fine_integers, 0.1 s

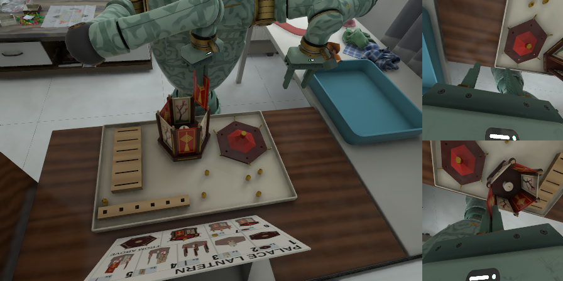R 406 -49 265, 0 1 -100, 49 -87 0, 2. L 438 255 249, 0 1 -100, -9 -100 -1, 52. Base. Camera 954 -164 721, -57 17 -80, 20 98 7
40618,-4895,26453,-30340,-7947,-20,225,43790,25505,24911,-31300,1383,-32,5232,0,0,0

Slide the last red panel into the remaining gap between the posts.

40679,-4883,25704,-30340,-7953,-17,25,43781,25498,24916,-31300,1383,-30,5232,0,15,0
